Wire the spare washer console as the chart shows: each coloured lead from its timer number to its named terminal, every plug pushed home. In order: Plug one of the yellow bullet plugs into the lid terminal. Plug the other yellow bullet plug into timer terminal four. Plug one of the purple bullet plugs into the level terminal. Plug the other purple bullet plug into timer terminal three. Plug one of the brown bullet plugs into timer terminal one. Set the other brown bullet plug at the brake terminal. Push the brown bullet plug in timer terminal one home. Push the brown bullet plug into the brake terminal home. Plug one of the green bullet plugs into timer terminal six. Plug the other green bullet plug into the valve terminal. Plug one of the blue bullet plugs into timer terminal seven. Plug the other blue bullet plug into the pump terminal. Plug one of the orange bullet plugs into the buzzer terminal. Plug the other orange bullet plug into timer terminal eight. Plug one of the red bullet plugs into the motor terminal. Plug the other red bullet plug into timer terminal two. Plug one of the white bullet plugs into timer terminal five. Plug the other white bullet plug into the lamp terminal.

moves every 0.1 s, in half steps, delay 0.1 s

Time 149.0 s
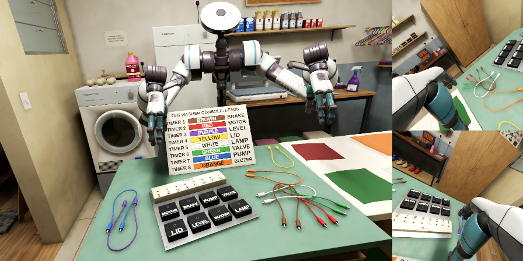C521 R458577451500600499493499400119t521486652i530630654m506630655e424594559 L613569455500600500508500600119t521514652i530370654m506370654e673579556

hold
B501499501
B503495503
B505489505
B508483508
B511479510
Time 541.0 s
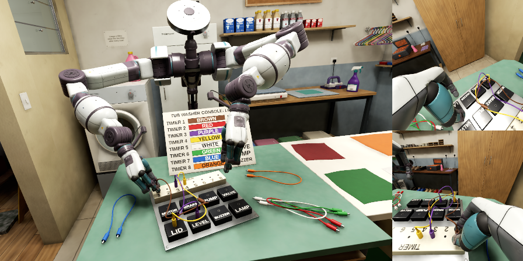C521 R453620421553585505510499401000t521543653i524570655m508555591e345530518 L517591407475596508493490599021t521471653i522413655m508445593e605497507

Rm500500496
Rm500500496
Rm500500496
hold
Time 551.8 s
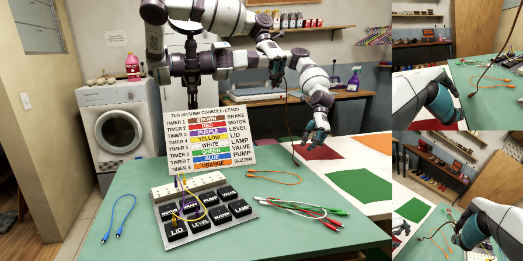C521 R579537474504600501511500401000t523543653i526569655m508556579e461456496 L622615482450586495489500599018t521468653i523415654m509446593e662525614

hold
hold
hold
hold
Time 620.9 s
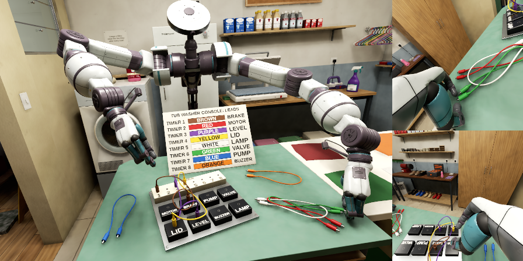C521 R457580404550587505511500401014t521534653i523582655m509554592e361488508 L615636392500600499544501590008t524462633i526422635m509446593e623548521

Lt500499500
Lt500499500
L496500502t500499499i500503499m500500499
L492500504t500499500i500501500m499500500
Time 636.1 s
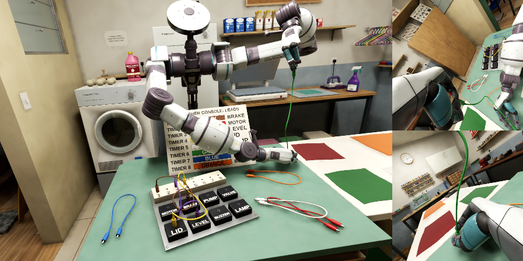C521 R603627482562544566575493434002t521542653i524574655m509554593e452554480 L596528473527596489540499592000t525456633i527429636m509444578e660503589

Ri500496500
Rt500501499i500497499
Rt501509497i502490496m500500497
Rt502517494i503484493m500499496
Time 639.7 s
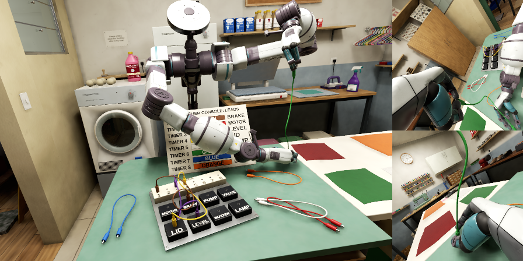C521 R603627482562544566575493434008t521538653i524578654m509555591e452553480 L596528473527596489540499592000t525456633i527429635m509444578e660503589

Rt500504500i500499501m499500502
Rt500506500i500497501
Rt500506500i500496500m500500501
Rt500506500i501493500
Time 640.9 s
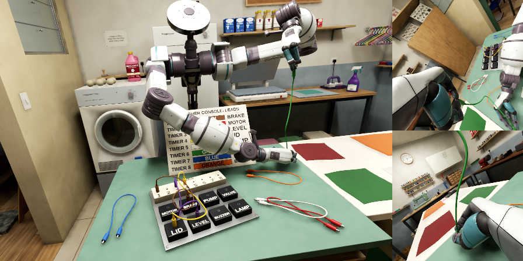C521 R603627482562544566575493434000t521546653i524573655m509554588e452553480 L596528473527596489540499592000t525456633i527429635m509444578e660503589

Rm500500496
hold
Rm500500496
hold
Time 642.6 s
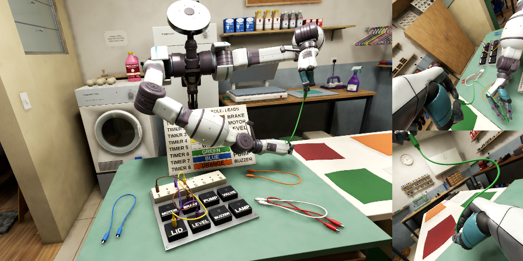C521 R598615481562545564574492433000t521546653i524573655m509555579e445546477 L611553471514599495536499593000t525456633i527430635m509444578e662513598

R452398491487514517500 L534612498503496512500e503518520
R450396493483518523500 L522618499503496510500e503512512
R452392493478524529500 L506618500502496508500e500510502
R452398493476528535500 L490620501502498506500
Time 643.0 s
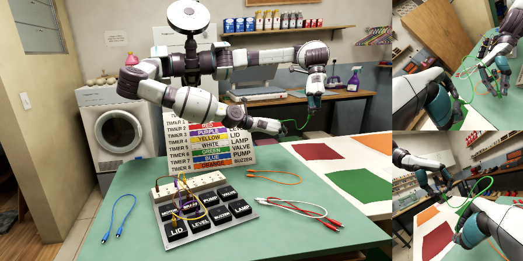C521 R588593479562560550566494425000t521546653i524573655m509555579e430529475 L617577471505600499534499594000t525456634i527430635m509444578e662517602

R456394490476530541500e492352508 L476616503500498504500
R460400492476530545500e521338517 L468618504500498504500
R468404494477532547500t502520493m500501500e548322531 L460612504500500504500
R478406495479532549500e574314548 L456604504e498504464
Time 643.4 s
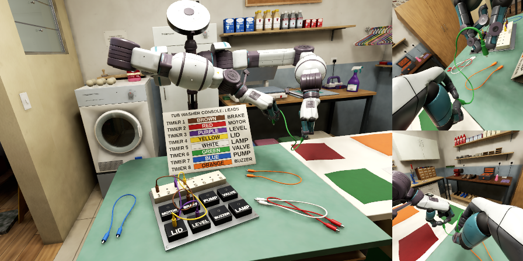C521 R577570475547586520545496411000t521546653i524573655m509555579e429491478 L611606472501600501532499595000t525456634i527430635m509444578e662521597

R488414497485532551500e595332559 L450602507e494506454
R500416496487534549500e609354566 L448592505498500502500e494510454
R514428501489532548500e619388566 L454574506
R524436501492528544500 L464550502
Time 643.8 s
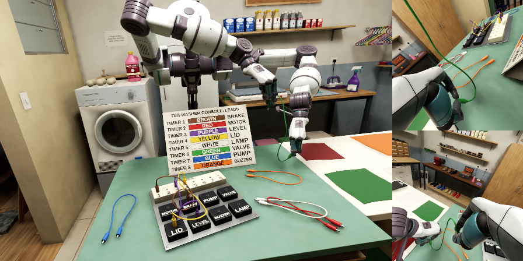C521 R574555474522597505525499403000t520546653i524573655m509556579e443466487 L601624473500600501532499595000t525456634i527430635m509444578e661522589

R526452503494520534500 L476528501
R520470503497512524500e563488521 L486514501
R510486501499506512500 L494506500
Lt501494497i501505497
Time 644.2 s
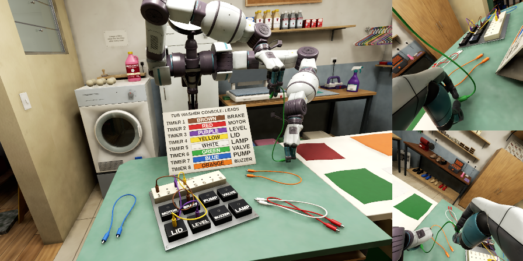C521 R578546475501600500512500401000t520546653i524573655m509556579e462456496 L597630474500600500532500595000t525456634i527430635m509444578e660524584

Lt501495498i501504498
hold
hold
hold
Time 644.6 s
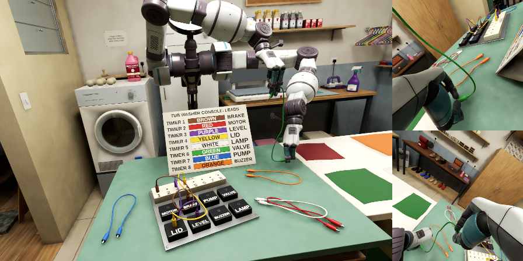C521 R577546474501600500512500401000t520546653i524573655m509556579e463456496 L597630473500600500532500595000t525456634i527430635m509444578e660524584

hold
L502500500
hold
hold
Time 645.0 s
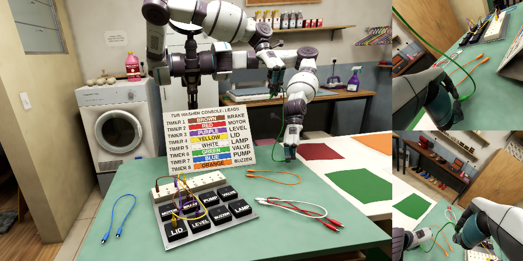C521 R577546474501600500512500401000t520546653i524573655m509556579e463456496 L597630473500600500532500595000t525456634i528430635m509444578e660524585

hold
Lt500497498i500502499
Lt500499500i500501500
Lt500501500i500499500
hold
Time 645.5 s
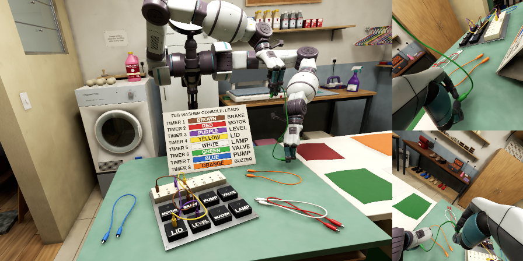C521 R578546474501600500512500401000t520546653i524573655m509556579e463456496 L597630473500600500532500595000t525456634i527430635m509444578e660524585

Lt500502500i500498500m500500501
Lt500505500i499494500m500501506
Lt500507499i499491500m500501507
Lt499510501i498489500m500500507
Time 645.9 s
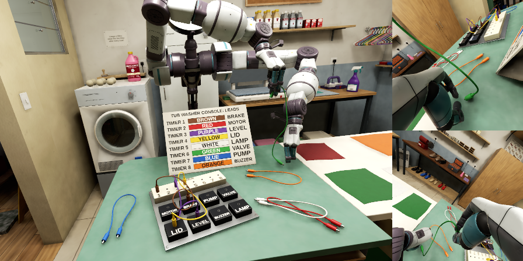C521 R578546474501600500512500401000t520546653i524573655m509556579e463456496 L597630473500600500532500595004t525460634i527426635m509445582e660524585

Lt500508500i499491500m500500507
Lm500500506
Lt500502499m500501505
Lm500501503
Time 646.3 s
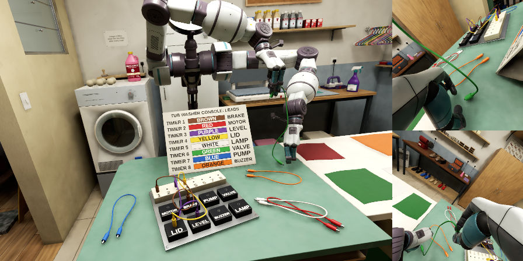C521 R577546474501600500512500401000t520546653i524573655m509556579e463456496 L597630473500600500532500595018t525468633i526415635m509445590e660524585

hold
hold
R500498500 L502500500
R500494500e496508494 L504498498
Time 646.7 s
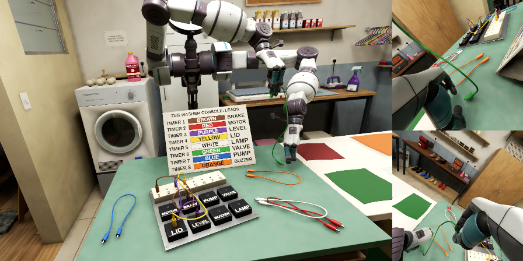C521 R578546474501600500512500401000t520546653i524573655m509556579e463456496 L597630473500600500532500595018t524469633i526415635m509446593e660524585

R500490500e497518488 L512494497
R500490500e493520486 L520488493
R500488500e495518488 L536480492502496502500
R500486500e493514490 L554466493502488506500
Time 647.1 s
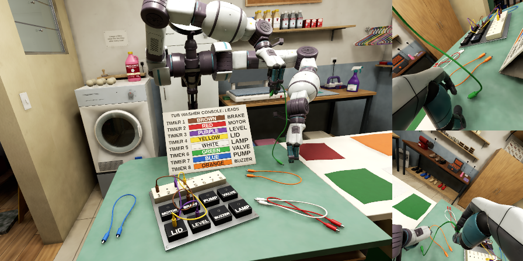C521 R578544474501600500512500401000t520546653i524573655m509556579e462459494 L601628472500600500532500595018t524469633i526415635m509446593e660523586

R500490500e499520488 L566462504503474514500
R502488500e497516490 L567454516503458522500
R500492502e501518490 L558460531502450528500
L548462537500446530500
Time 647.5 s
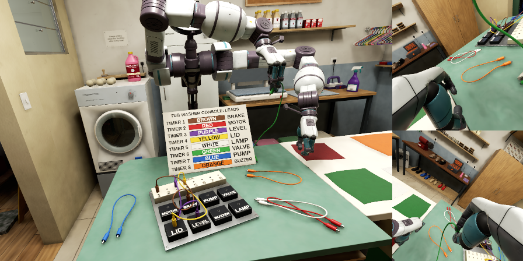C521 R578541474501600500512500401000t520546653i524573655m509556579e461463492 L614619474487599501508500600018t524469633i526415635m509446593e662523596

R498500500 L535474548498446532500
L523480553492446530500
L509492563491446528500
L494504568489450525500
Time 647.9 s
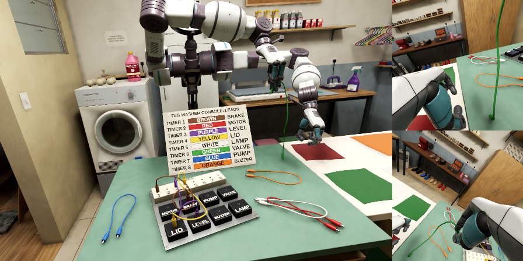C521 R577541474501600500512500401000t520546653i524573655m509556579e460464491 L620613484467594489468500595018t524469633i526415635m509446593e662525616

Re502500500 L485508561489460521500e486516579
L486506543491472514500e485516555
L491504524496484508500e490510530
Le495502510
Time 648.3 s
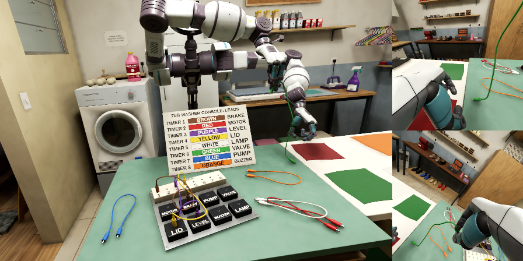C521 R577541475501600500512500401000t520546653i524573655m509556579e460464491 L617614495460587472444500583018t524469633i526415635m509446593e659527633

hold
hold
hold
hold
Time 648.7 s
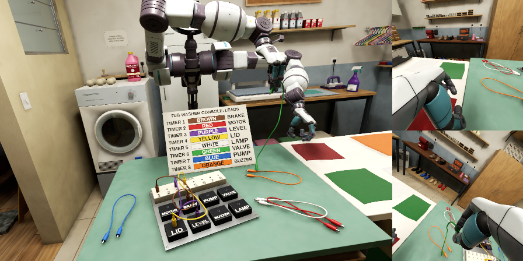C521 R577541474501600500512500401000t520546653i524573655m509556579e460464491 L617614495459587472443500582018t524469633i526415635m509446593e659528634

hold
R498498500 L498500500
hold
hold
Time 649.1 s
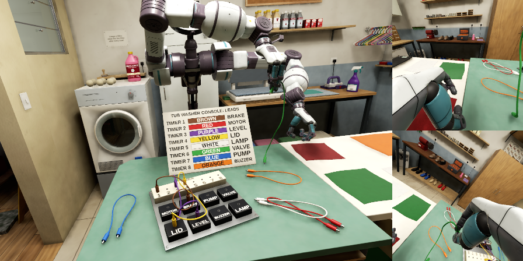C521 R577541474501600500512500401000t520546653i524573655m509556579e460463491 L617614495459587472443500582018t524469633i526415635m509446593e659528634

hold
hold
Lt500501502i499498503
Lt500508511i497488513
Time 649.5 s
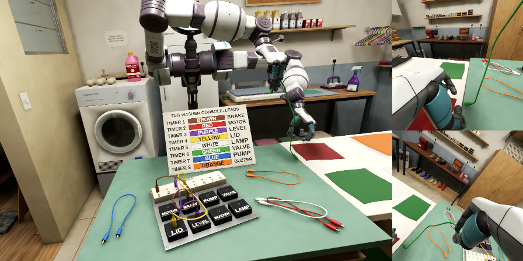C521 R577541474501600500512500401000t520546653i524573655m509556579e460463491 L617614495459587472443500582018t524469633i526415635m509446593e659528634

Lt501523519i496472519
Lt499535517i497463513
Lt500534508i499471503
Lt497522500
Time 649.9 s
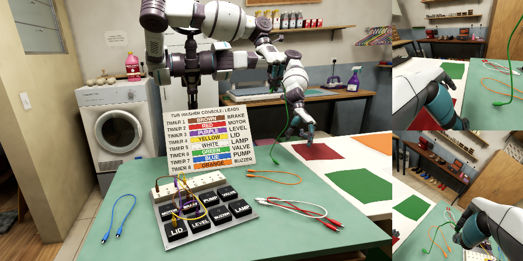C521 R577541474501600500512500401000t520546653i524573655m509556579e460463491 L617614495459587472443500582066t524498654i521379654m509446593e659528634

hold
Lt498504499
hold
hold
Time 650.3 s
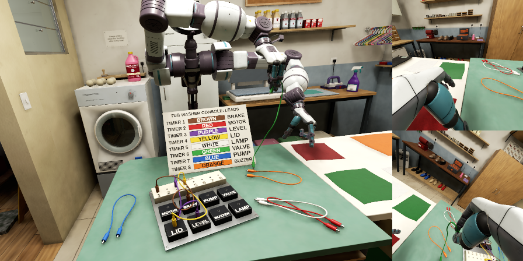C521 R577541474501600500512500401000t520546653i524573655m509556579e460463491 L617614495459587472443500582085t522514652i521371653m509446593e659528634

hold
hold
hold
hold
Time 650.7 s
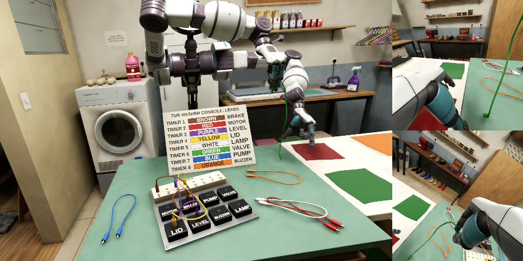C521 R577541474501600500512500401000t520546653i524573655m509556579e460463491 L617614495459587472443500582085t522514652i521371653m509446593e659528634

hold
hold
hold
hold
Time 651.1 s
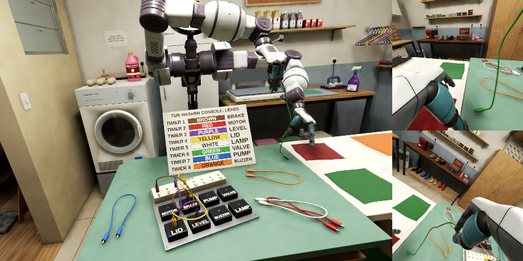C521 R577541474501600500512500401000t520546653i524573655m509556579e460463491 L617614495459587472443500582085t522514652i521371653m509446593e659528634

hold
hold
hold
hold
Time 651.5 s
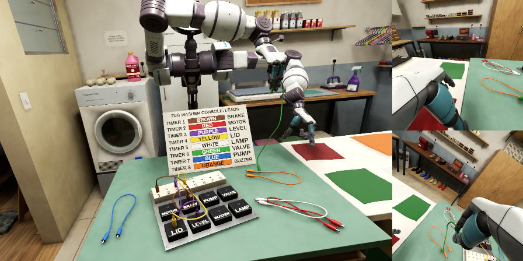C521 R577541474501600500512500401000t520546653i524573655m509556579e460463491 L617614495459587472443500582085t522514652i521371653m509446593e659528634

hold
hold
hold
hold
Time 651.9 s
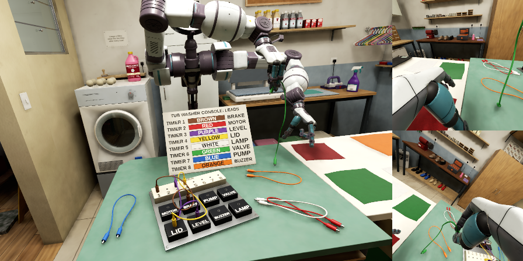C521 R577541474501600500512500401000t520546653i524573655m509556579e460463491 L617614495459587472443500582085t522514652i521371653m509446593e659528634

hold
hold
hold
hold
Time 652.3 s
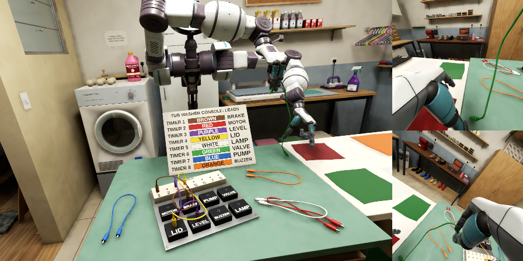C521 R577541474501600500512500401000t520546653i524573655m509556579e460463491 L617614495459587472443500582085t522514652i521371653m509446593e659528634

hold
hold
hold
hold
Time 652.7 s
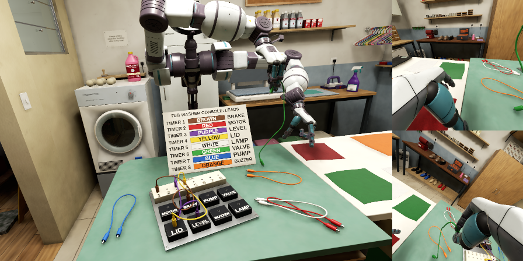C521 R577541474501600500512500401000t520546653i524573655m509556579e460463491 L617614495459587472443500582085t522514652i521371653m509446593e659528634

hold
hold
hold
hold
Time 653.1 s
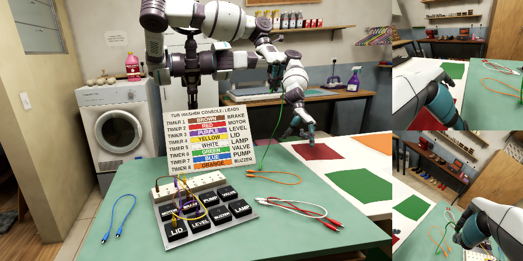C521 R577541474501600500512500401000t520546653i524573655m509556579e460463491 L617614495459587472443500582085t522514652i521371653m509446593e659528634

hold
hold
hold
hold
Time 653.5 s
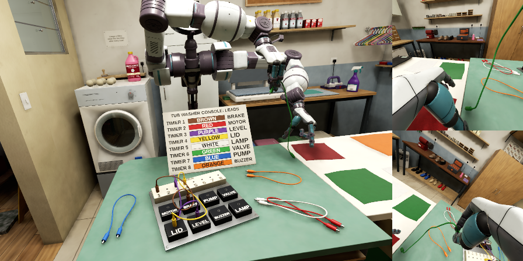C521 R577541474501600500512500401000t520546653i524573655m509556579e460463491 L617614495459587472443500582085t522514652i521371653m509446593e659528634

hold
hold
hold
hold
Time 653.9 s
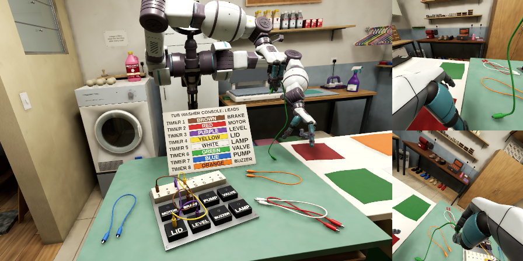C521 R577541474501600500512500401000t520546653i524573655m509556579e460463491 L617614495459587472443500582085t522514652i521371653m509446593e659528634

hold
hold
hold
hold
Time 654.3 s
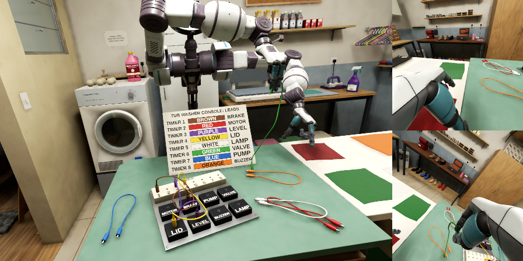C521 R577541474501600500512500401000t520546653i524573655m509556579e460463491 L617614495459587472443500582085t522514652i521371653m509446593e659528634

hold
hold
hold
hold
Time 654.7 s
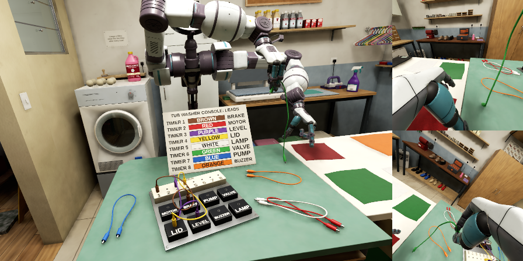C521 R577541474501600500512500401000t520546653i524573655m509556579e460463491 L617614495459587472443500582085t522514652i521371653m509446593e659528634

hold
hold
hold
hold
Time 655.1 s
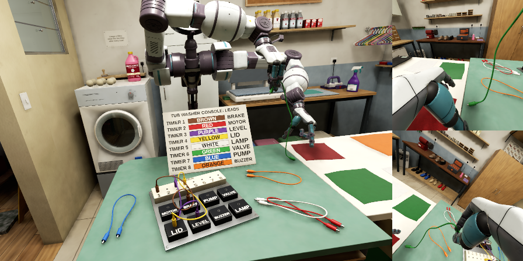C521 R577541474501600500512500401000t520546653i524573655m509556579e460463491 L617614495459587472443500582085t522514652i521371653m509446593e659528634

hold
hold
hold
hold
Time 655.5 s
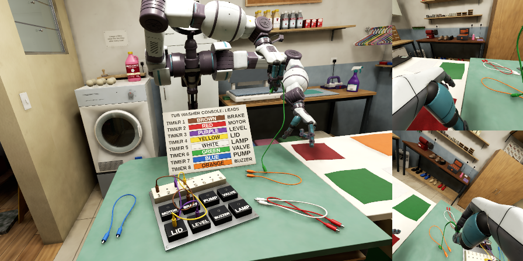C521 R577541474501600500512500401000t520546653i524573655m509556579e460463491 L617614495459587472443500582085t522514652i521371653m509446593e659528634

hold
hold
hold
hold
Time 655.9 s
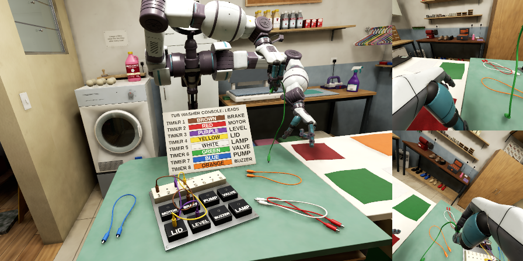C521 R577541474501600500512500401000t520546653i524573655m509556579e460463491 L617614495459587472443500582085t522514652i521371653m509446593e659528634

hold
hold
hold
hold
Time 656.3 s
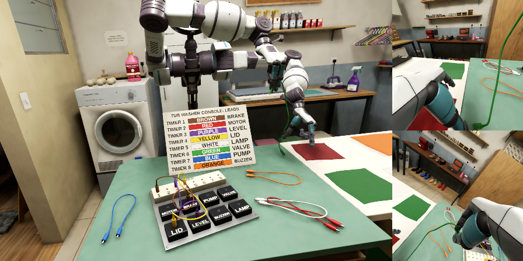C521 R577541474501600500512500401000t520546653i524573655m509556579e460463491 L617614495459587472443500582085t522514652i521371653m509446593e659528634

hold
hold
hold
hold
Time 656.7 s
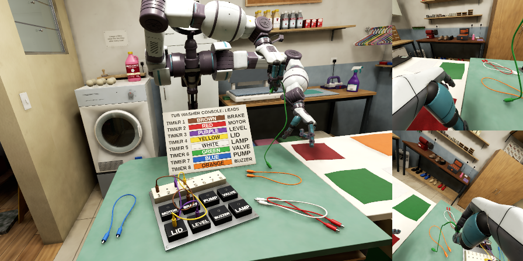C521 R577541474501600500512500401000t520546653i524573655m509556579e460463491 L617614495459587472443500582085t522514652i521371653m509446593e659528634

hold
hold
hold
hold
